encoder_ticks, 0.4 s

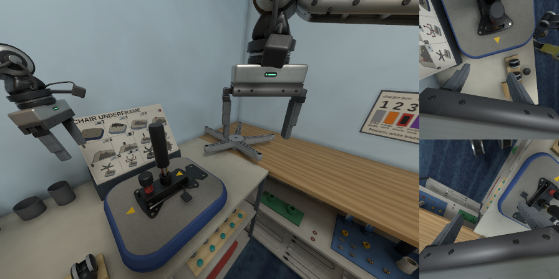R joints 134 25 -102 90 -51 98 -117, 395 -84 431, 0 0 -100, 0 100 0, 110. L joints 124 65 -107 82 -70 100 -53, 454 391 351, 6 -16 -99, -95 -32 0, 75. Torso joints 384. Base. Head 2 27. Camera 131 2 547, 89 3 -46, 3 -100 0
3573,2331,883,3068,1473,3161,718,110,3458,2788,832,2978,1252,3186,1444,75,384,0,0,2048,2068,2357

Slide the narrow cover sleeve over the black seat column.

3574,2329,884,3067,1474,3161,719,110,3450,2836,834,2983,1248,3155,1508,75,384,0,0,2048,2068,2357
